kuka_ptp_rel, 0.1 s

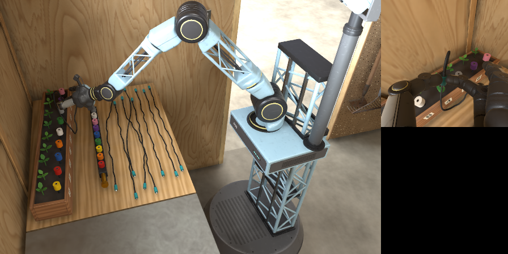R joints 16 38 -7 102 22 -25 93, 894 -387 1089, 76 -51 -41, -62 -75 -22, 4, tips 0 -16 157, 30 96 176, 0 12 159, -30 94 176. Torso joints 513. Base. Camera 822 1014 2073, -28 -70 -66, -93 36 2

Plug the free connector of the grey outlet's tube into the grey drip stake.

PTP_REL {A1 -0.11, A2 1.73, A3 -0.72, A4 -0.17, A5 -0.80, A6 -5.05, A7 -0.64}
GRIP(0.0)
